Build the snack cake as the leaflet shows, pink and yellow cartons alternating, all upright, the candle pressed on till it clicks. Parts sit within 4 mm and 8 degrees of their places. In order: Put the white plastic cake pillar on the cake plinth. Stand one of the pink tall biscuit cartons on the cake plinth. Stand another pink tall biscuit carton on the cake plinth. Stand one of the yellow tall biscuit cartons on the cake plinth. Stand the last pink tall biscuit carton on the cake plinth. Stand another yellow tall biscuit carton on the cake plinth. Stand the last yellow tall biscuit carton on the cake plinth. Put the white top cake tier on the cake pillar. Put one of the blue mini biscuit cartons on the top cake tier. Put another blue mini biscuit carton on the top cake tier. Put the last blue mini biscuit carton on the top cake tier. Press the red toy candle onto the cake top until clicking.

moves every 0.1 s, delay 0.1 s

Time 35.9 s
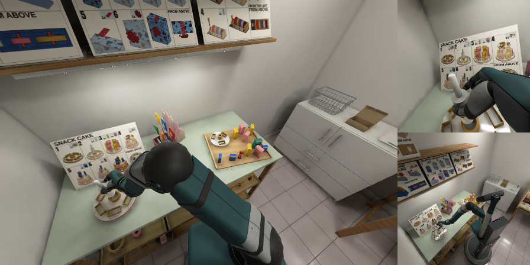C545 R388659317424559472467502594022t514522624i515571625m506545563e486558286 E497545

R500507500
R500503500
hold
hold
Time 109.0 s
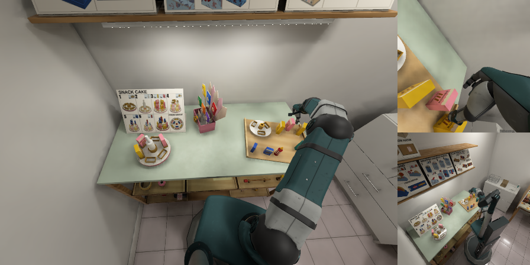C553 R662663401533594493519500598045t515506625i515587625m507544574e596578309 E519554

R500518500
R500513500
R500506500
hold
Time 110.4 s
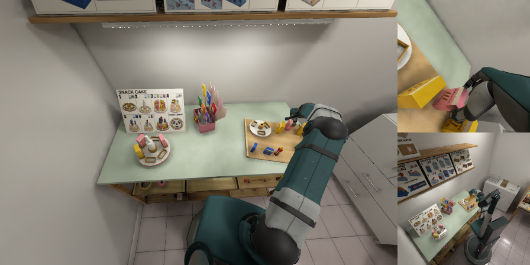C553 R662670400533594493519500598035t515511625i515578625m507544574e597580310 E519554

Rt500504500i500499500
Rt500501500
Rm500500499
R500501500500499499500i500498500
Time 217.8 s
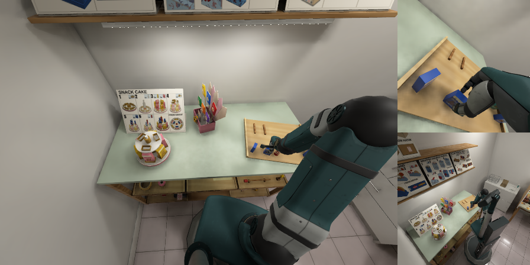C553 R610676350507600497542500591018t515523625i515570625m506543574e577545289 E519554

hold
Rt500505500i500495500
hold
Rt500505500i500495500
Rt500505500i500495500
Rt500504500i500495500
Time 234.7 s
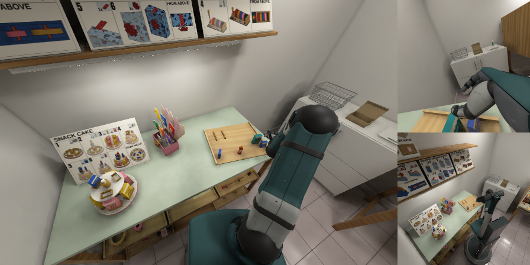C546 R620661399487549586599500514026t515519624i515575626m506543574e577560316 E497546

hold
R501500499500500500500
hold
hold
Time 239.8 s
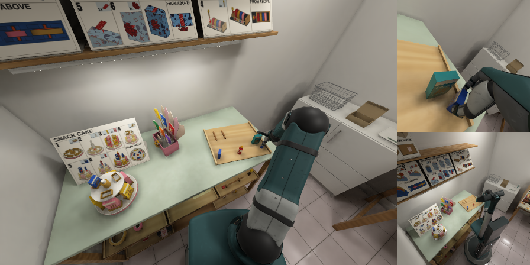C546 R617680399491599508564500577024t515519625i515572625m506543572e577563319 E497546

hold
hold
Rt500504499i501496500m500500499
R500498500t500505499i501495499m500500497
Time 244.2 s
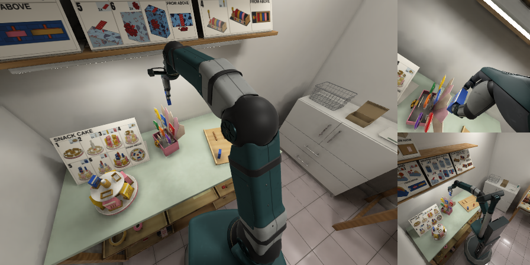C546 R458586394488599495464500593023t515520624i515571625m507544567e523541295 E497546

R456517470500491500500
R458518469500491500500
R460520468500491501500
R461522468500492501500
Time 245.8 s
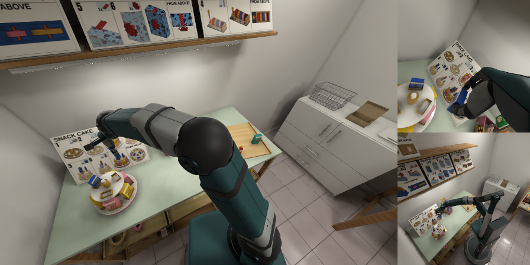C546 R401623337492599490423501564023t515520624i515571625m507544567e503545285 E497546

hold
hold
R500500499
hold
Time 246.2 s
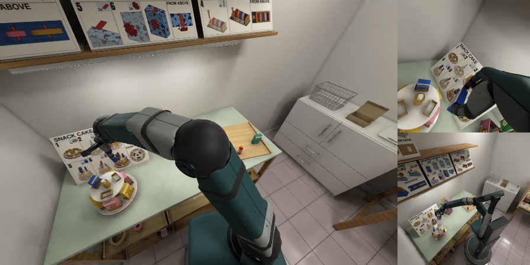C546 R400624336492599490422500563023t515520624i515571625m507544567e502545285 E497546

R496504492500498500500
R488513477500496500500
R485519473500495500500
R490518481500496500500
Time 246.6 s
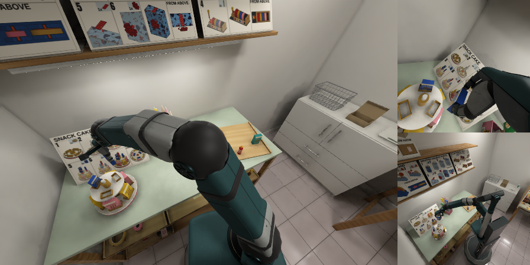C546 R397627330492599489420500560023t515520624i515571625m507544567e500546283 E497546

R496513491
R499506496
hold
hold
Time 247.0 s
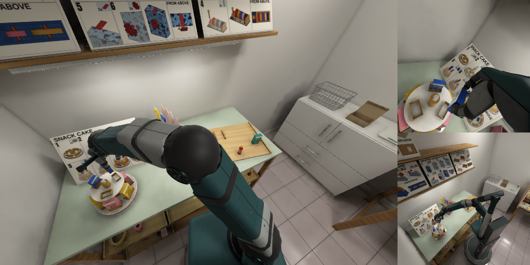C546 R395632326493599489419500558023t515520624i515571625m507544567e498547283 E497546

hold
hold
R499508500500499500500
R497518500
R498527500500499499500
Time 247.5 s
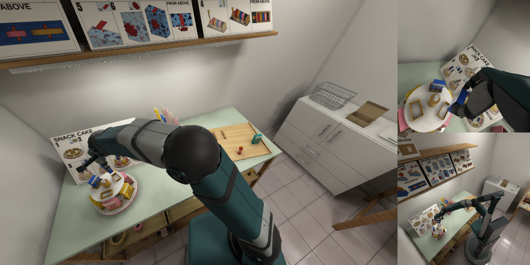C546 R394634326493599489418500558023t515520624i515571625m507544567e497548284 E497546

R499529500
R500525499
R501518500
R501510500
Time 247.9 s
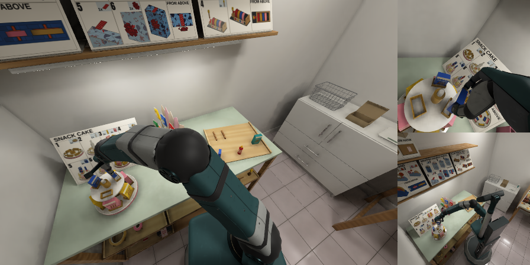C546 R394645326494599489418501557023t515520624i515571625m507544567e493551285 E497546

hold
hold
hold
hold
R500503500501499501500
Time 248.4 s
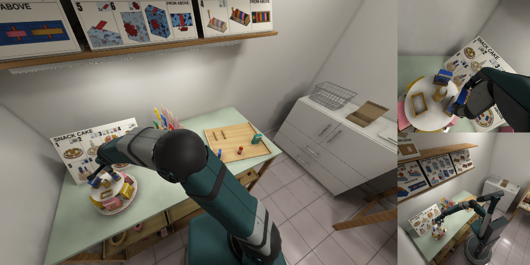C546 R394647326494599489418501557023t515520624i515571625m507544567e493552286 E497546

R500506500
R500508500
R501508501
R501508501
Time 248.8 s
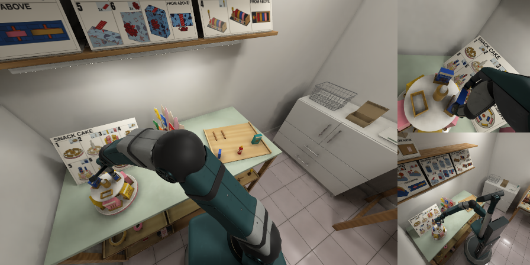C546 R394650326493599490417500556023t515520624i515571625m507544567e492552286 E497546

R500507500
R500504500
hold
R501500500
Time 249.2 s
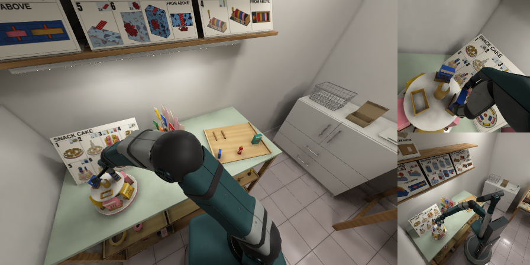C546 R394652326493599490417500556023t515520624i515571625m507544567e491553286 E497546

hold
hold
R500499500t500504500i500496500m500500499
Rt500501500i500499500m500500499
R500499500t500499500i500501500m500500501
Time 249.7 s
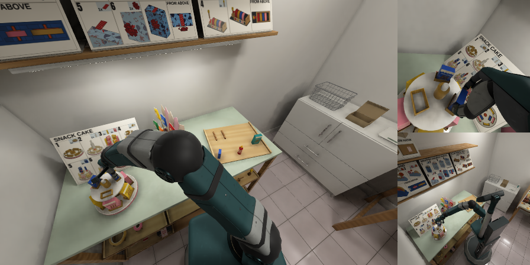C546 R394652326493599490417500556023t515520624i515572625m507544566e491553286 E497546

R500497500t500497500i500503500m500500501
R500487500t500495500i500505500
R502477502t500493500i500508500m500500503
R514470510500503500500t500495500m500499505
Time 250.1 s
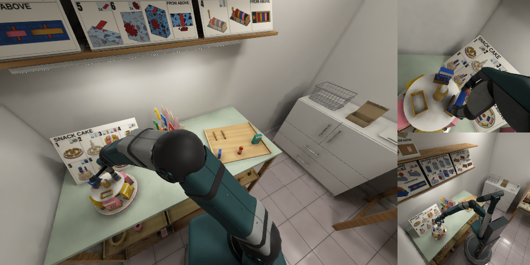C546 R394647327493599490417499556031t515515624i515577625m507544568e493551286 E497546

R526466519500505500500m500499505
R534466524500507500500m500500504
R537467525500507500500
R538468525500508500500
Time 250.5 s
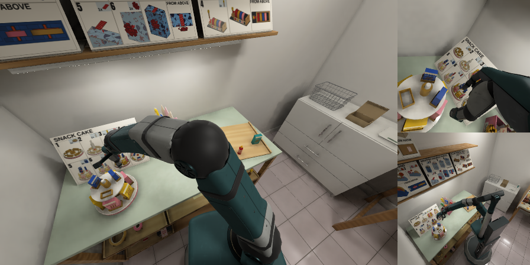C546 R407632336491599491423499564035t515512624i515581625m506544574e505543284 E497546

R539469524500508500500
R541469523500508499500
R542469521500508499500
R542468520500508499500
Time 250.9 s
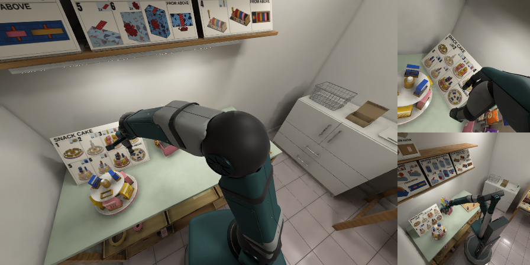C546 R424619345490599492431499572035t515512624i515581625m506544574e518537281 E497546

R543468519500508499500
R544469518500509500500
R545471517500509500500
R546473517500509499500
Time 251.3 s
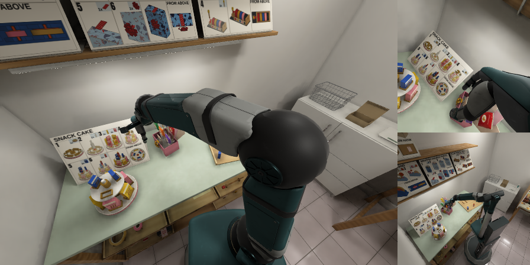C546 R442606352488599493441498581035t515512624i515581625m506544574e530533275 E497546

R548476517499510499500
R551481517499511499500
R553485517500511499500
R554493517500512500500
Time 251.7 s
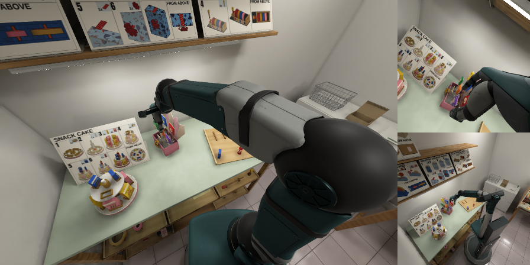C546 R462597358488599495454499589035t515512624i515581625m506544574e538532268 E497546

R554502517500512500500
R553512517500512499500
R552519516500512499500
R549527516500512500500
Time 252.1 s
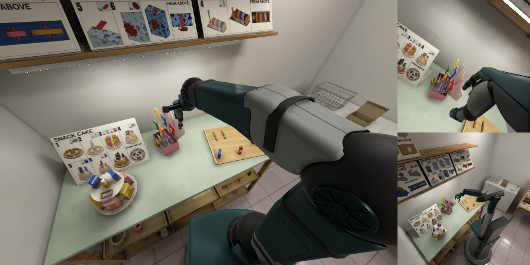C546 R483601364486599497470499596035t515512624i515581625m506544574e542531263 E497546

R546532515500511500500
R543537514500510499500
R540540513500510499500
R537543512500509500500
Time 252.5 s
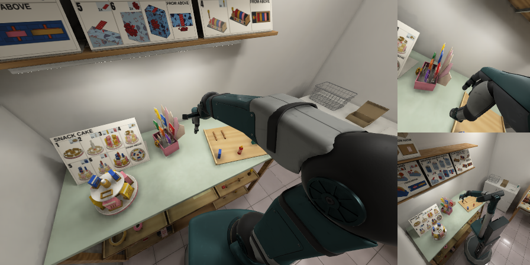C546 R500616370486599498486500599035t515512624i515581625m506544574e542531265 E497546

R536545512500509500500
R535545511500509500500
R535545510500508500500
R534545509501508500500
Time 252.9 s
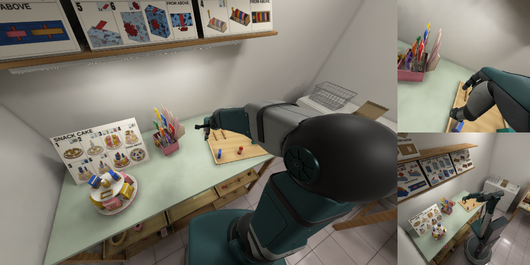C546 R514635374486599500498500600035t515512624i515581625m506544574e540532275 E497546

R534546508501508500500
R535546506500508500500
R535545505500508500500
R533543504500508500500
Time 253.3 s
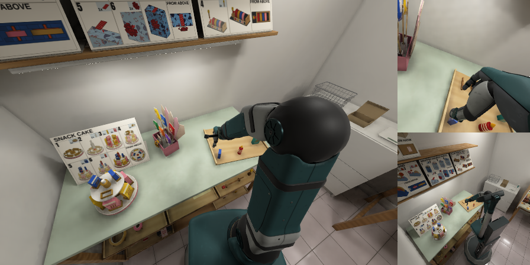C546 R527654377485599502510500599035t515512624i515581625m506544574e541536289 E497546

R531540503500507500500
R523533502500505500500
R514524500501503500500
R507512500
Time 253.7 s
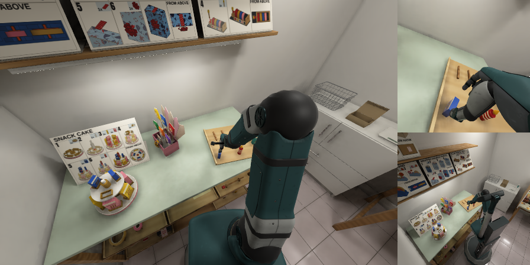C546 R536668377485599503518500598035t515512624i515581625m506544574e543541301 E497546

R503504500
R501500500
hold
hold
R500506501
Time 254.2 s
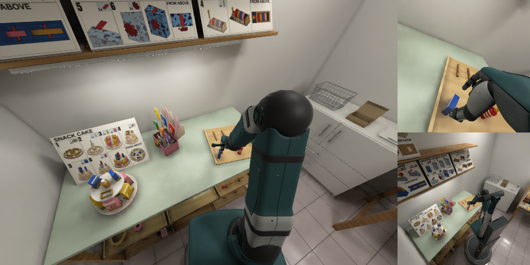C546 R537669377486599503519499598035t515512624i515581625m506544574e543541302 E497546

R499512501499500500500
R499518501
R499520501
R500517500
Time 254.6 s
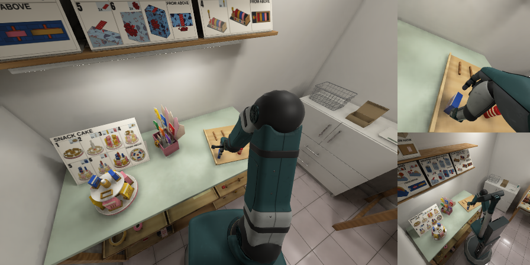C546 R536676378486599502518500598035t515512624i515581625m506544574e543545308 E497546

R500512500
R500506500
hold
hold
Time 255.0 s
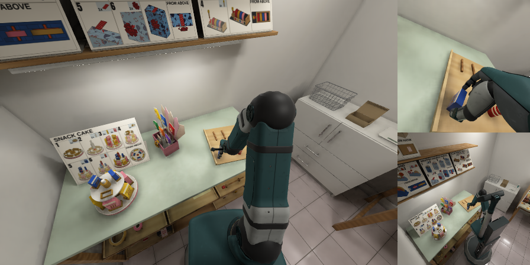C546 R536679378486599502518500598035t515512624i515581625m506544574e543547311 E497546

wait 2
Rt500505500i500495500
hold
Rt500505500i500495500
Rt500504500i500495500
Rt500504500i500495500
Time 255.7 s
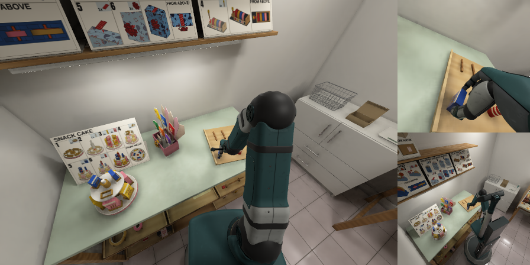C546 R536679378486599503518500598027t515518624i515575625m506544574e543547311 E497546

Rt500504500i500495500
Rt500504500i500495500
Rt500501500i500498500
R500500500500498499500m500500499
R500501500499495496500
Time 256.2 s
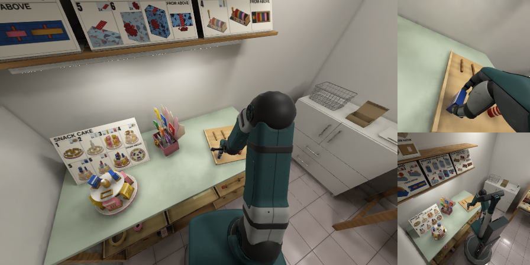C546 R536679378486599502517500598024t515519625i515572626m507544574e543547311 E497546

R499501500499491494500m500500498
R498501500499488492500
R498501500500486491500
R498501500500486490500
